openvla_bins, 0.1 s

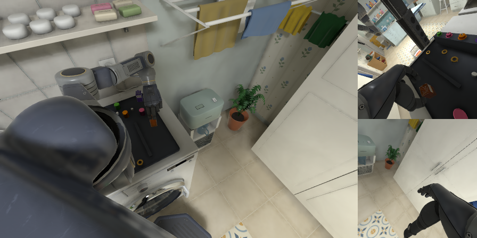R 462 295 300, 0 62 79, 63 -61 48, 96, tips 15 -12 123, 21 106 124, 4 106 125, -13 107 122, -28 104 102. L -132 -32 754, 0 62 79, -24 -77 60, 47, tips 15 -16 124, 24 -78 125, 6 -77 125, -10 -40 66, -22 -39 59. Base. Head 39 52. Camera 674, 0 -62 -79

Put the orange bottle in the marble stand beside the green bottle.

128 128 128 128 128 128 255 128 128 128 128 128 128 128 128 128 128 128 128 128 128 128 128 131 131 128 129 129 124 128 128 128 128 128 128 128 128 128 128 128 128 128 128 128 128 128 128 128 128
